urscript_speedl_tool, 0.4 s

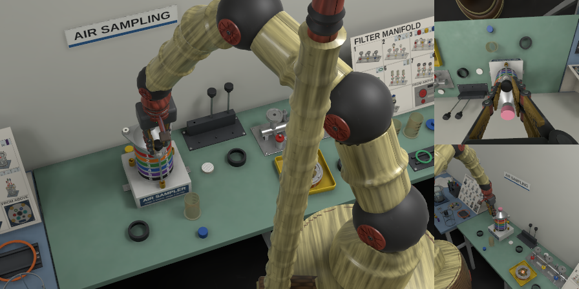R -151 1231 985, -6 98 16, -94 0 -35, 26. Base. Camera 1500, 0 78 62, 100 -1 0

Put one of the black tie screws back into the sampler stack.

speedl(in_tool([0.002, 0.000, 0.017, 0.00, 0.00, 0.00]), a=5)
rq_move(221)
set_base([0.000, 0.000, 0.000])
